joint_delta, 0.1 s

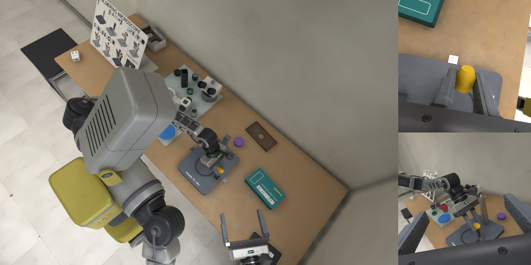R joints 122 140 -114 122 -29 73 -77, 253 -348 360, 55 83 -7, 83 -56 -1, 110. L joints 54 2 -75 89 -123 72 -8, 375 -162 133, 4 -47 -88, -100 -7 -1, 25. Torso joints 455. Base. Camera 45 -296 1170, 33 28 -90, 75 -65 7

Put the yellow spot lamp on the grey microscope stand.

L492500495491495489494491 B500500500
